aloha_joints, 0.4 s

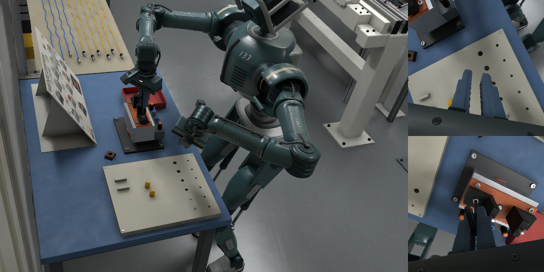R joints 95 12 -86 87 -85 96 -143, 450 12 172, 0 0 -100, 62 -78 0, 5. L joints 95 75 -91 122 113 -72 -86, 369 220 156, 0 -48 -88, -77 57 -31, 14. Torso joints 412. Base. Camera 821 1250 1155, -34 -68 -65, -93 34 13
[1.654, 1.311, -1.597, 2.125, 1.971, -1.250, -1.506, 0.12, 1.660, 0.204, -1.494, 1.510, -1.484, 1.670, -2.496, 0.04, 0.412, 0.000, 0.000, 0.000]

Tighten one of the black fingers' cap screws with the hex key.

[1.654, 1.310, -1.597, 2.124, 1.971, -1.250, -1.507, 0.12, 1.658, 0.210, -1.509, 1.524, -1.489, 1.648, -1.992, 0.00, 0.412, 0.000, 0.000, 0.000]
